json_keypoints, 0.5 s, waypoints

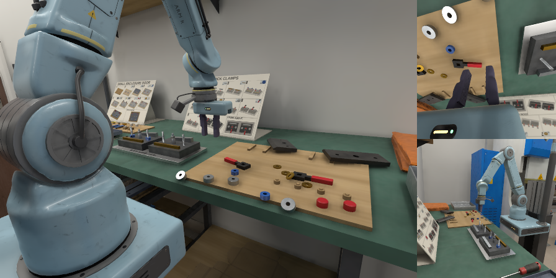R 432 11 116, 1 1 -100, -1 100 1, 29. Base. Camera -61 -343 267, 79 55 -28, 56 -83 -6
{"arm": {"points": [430.9, 9.9, 236.3, 432.3, -13.7, 116.2, 431.7, 35.1, 116.5]}, "base": [0.0, 0.0, 0.000]}

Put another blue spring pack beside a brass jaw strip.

{"arm": {"points": [419.2, -71.2, 185.1, 419.6, -95.1, 65.0, 419.6, -46.3, 65.2]}, "base": [-0.1, -0.3, 0.000]}
